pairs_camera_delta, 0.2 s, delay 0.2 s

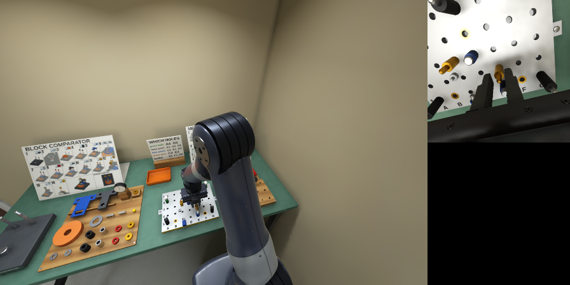R -88 303 703, 0 79 62, 96 -17 21, 21. Base. Camera 706, 0 -79 -61

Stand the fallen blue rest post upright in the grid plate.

position x=-3 y=-21 z=-23 rotation rx=+6.1 ry=-17.4 rz=-13.2 grip=+13 | base forward=+0 left=+0 turn_left=+0.0
